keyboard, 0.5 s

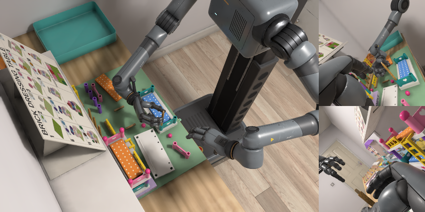R 84 1254 682, 97 1 -22, -22 -5 -97, 26, tips 17 25 123, 25 68 124, 6 68 125, -13 40 67. L 244 1158 522, -27 94 21, 74 34 -58, 96, tips 17 13 122, 29 -106 123, 6 -107 125, -18 -107 121. Base. Camera 1415, 5 86 50, 100 -6 0

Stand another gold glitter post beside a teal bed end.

R> a44 r1 w10 e6 z2 index 0 1 0 middle 0 1 0
